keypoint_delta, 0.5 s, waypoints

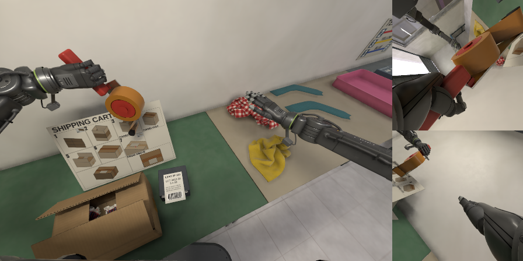R 226 411 439, -49 71 51, -49 -71 51, 25, tips 47 87 62, 22 121 81, 4 129 85, -15 121 83, -34 104 71. L -284 224 435, 32 10 94, -95 2 32, 0, tips 14 -30 104, 17 -34 92, 4 -25 70, -9 -25 68, -16 -24 66. Base. Camera 1448, 0 75 66, 100 0 0

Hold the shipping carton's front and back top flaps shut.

R496497496499497503503503498t500500500i500501499m500499501r500501498l500500500 L496498495499501501499501501t500482494i499507495m501501495r499500496l503501493 B397541637
